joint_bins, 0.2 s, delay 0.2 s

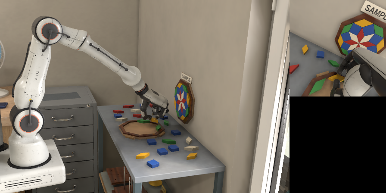R joints -4 9 116 5 18 3, 658 86 40, 4 21 -98, 99 -14 1, 7, tips 24 47 154, 25 87 157, 9 64 89, -14 60 80, -31 60 72. Torso joints 413. Base. Camera -21 -1311 618, 39 87 -28, 92 -40 3

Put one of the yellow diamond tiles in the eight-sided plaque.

128 128 128 128 128 129 0 128 128 128 128 128 128 128 128 128 128 128 128 128 128 128 128 128 128 128
